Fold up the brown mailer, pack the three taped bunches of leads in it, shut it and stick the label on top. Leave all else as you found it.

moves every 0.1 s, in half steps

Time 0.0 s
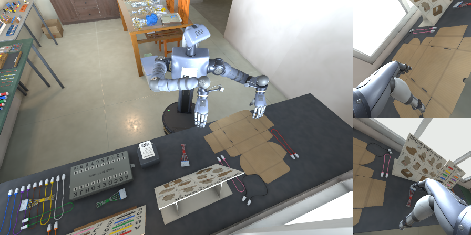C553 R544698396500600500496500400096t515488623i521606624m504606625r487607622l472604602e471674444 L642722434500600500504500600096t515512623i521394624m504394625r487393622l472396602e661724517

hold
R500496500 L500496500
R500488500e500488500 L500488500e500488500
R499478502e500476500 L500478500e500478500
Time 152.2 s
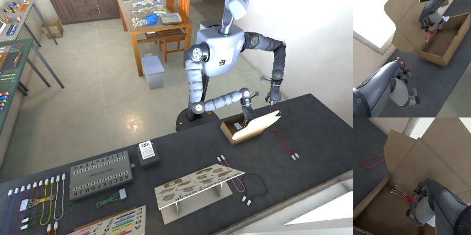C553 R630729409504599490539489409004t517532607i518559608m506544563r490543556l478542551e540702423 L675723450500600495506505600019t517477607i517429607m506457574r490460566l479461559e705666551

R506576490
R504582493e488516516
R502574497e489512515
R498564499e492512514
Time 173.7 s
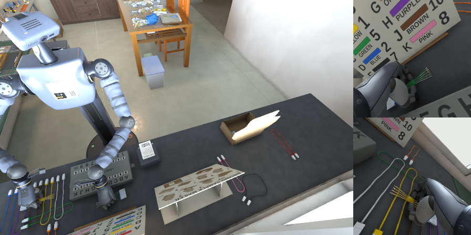C553 R316755288501600497531497405007t517530606i518560608m506544574r490540566l479539560e241686353 L409755288499600501461498592007t518470607i518440608m506457574r490460566l479461559e429700386

Rt500504500i500495500 Lt500497500i501505500
Rt500499500i500499500 Lt500496500i501505500
Rt501501499i501498498m500500499r500500499l500500499 Lt500499499i500502499r500500499
Rt501504498i501496497m500500497r500500497l501500497 Lt500497497i500503497m500500498r500500498l500500498
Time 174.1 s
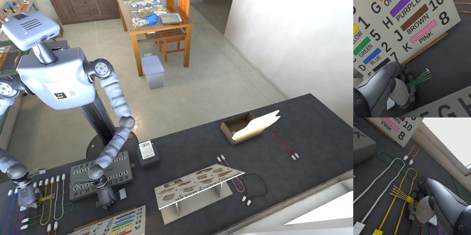C553 R316755288501600497531497405005t517531606i519558607m506544573r490540565l478539559e241686353 L409755288499600501461498592004t518469607i518442608m506457574r490460566l479461559e429700386

Li500504497m500500497r500500497l501500497
Rm500500497r500500497 Lt500495498i501506498m500500497r500500497
Ri501495498m500500497r500500497l501500497 Li501506498m500500497r500500497l501499497
Rm500500497 Lm500500497r500500497
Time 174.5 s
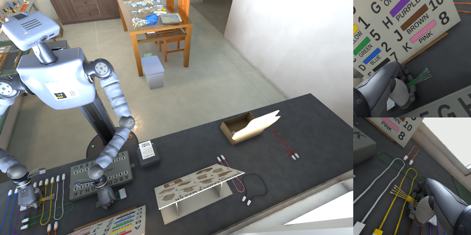C553 R316755288501600497531497405004t518532606i519559608m506544569r490540561l479539556e241686353 L409755288499600501461498592004t518468607i518441608m506457570r490460562l479460556e429700386

Rm500500497r500500497 Lm500500497r500500497l500500498
Rm500500497r500501497l500500498 Lm500500497r500500497l500500498
hold
Rm500500497r500501498l500500498 Lm500500497r500499497l500499498
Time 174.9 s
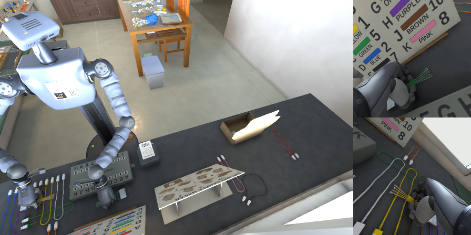C553 R316755288501600497531497405004t518533606i519559608m506544566r490541558l479539553e240686353 L409755288499600501461498592004t518468607i518441608m506457567r490460559l479460553e429700386

R500496500 L501496498
R500490500m500501498r500501498l500501499 L501490498
R501484498 L501484498i501506497m500499498r499499499l500499499
R500482500 L500482500
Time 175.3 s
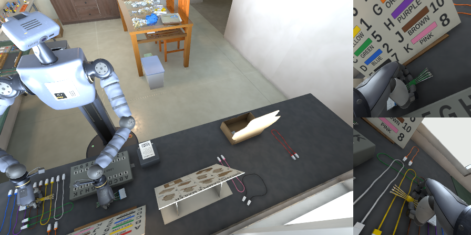C553 R316753288501600497531497405004t518533606i519559608m506545563r490542557l479540552e240685352 L409753288499600502461498592004t518468607i518441608m506456564r490459557l478459552e430700386

R500480500i500494497m500501499r499501499l500501499 L500480500
R500480500 L500478500m500499499r500498499
R502478501 L500478500
R500480500 L500480500e509490493
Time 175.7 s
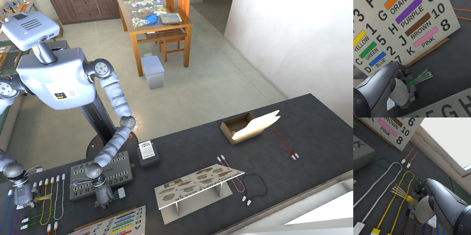C553 R316748288501600497531497405005t518533606i518559608m506546563r490542556l478541551e239684352 L409748288499600501461498592005t518468607i518441608m506455563r490457556l478458551e431699386

R500486500 L500486500
R500494500
hold
hold
R500476500 L500476500
